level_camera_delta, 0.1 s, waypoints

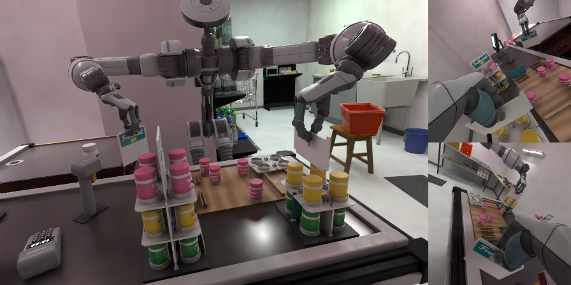R -361 245 973, 7 100 -3, 87 -8 -48, 0, tips 21 48 153, 30 67 154, 6 67 154. L 247 203 638, -8 100 0, 98 8 17, 0, tips 21 -48 153, 30 -67 155, 6 -68 155. Camera 469, -2 31 95, 100 7 0

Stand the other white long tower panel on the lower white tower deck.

R500501500500500500500t500515495i500489496m500494497 L516539490501495491500t501489496i499508497m500505498
